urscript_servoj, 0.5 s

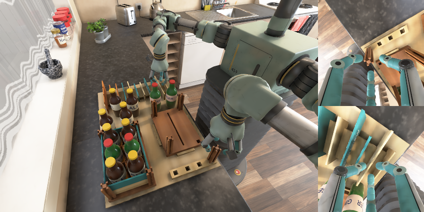R joints 97 61 -95 128 -122 108 38, 382 -279 76, 0 -1 -100, -100 9 0, 28, tips 0 -22 146, 19 11 147, -19 11 147. L joints 101 50 -86 126 -117 118 32, 386 214 147, 0 0 -100, 100 -9 0, 46, tips 0 31 147, 27 -16 147, -27 -16 147. Torso joints 375. Base. Camera 659 373 607, -26 -64 -72, -92 40 -2
servoj([1.6912, 1.0654, -1.6667, 2.2415, -2.1247, 1.8767, 0.6631]) # right
rq_move(205) # right
set_thumb([0.000, -0.022, 0.146]) # right
set_index([0.019, 0.011, 0.147]) # right
set_middle([-0.019, 0.011, 0.147]) # right
servoj([1.7598, 0.8739, -1.4985, 2.2061, -2.0349, 2.0529, 0.5648]) # left
rq_move(172) # left
set_thumb([0.000, 0.031, 0.147]) # left
set_index([0.027, -0.016, 0.147]) # left
set_middle([-0.027, -0.016, 0.147]) # left
set_torso([0.375])
set_base([0.000, 0.000, 0.0000])

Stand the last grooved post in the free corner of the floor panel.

set_thumb([0.000, -0.022, 0.147]) # right
servoj([1.7155, 0.8784, -1.5076, 2.2307, -2.0708, 2.0193, 0.6052]) # left
set_index([0.027, -0.016, 0.146]) # left
set_base([0.000, 0.000, 0.0002])
